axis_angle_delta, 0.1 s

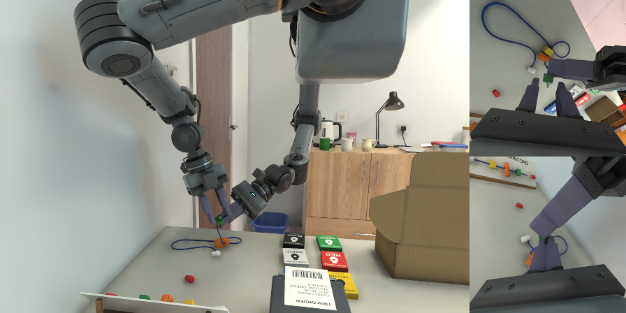R 267 -8 72, 66 62 -41, 71 -36 61, 3. L 266 23 100, -34 -3 -94, -78 -54 30, 33. Base. Camera 104 740 380, 17 -97 -18, -99 -17 0

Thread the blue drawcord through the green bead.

right gripper: 0.0
left position: -0.4 0.5 0.0; rotation: 0.05 -0.06 1.00 0.2
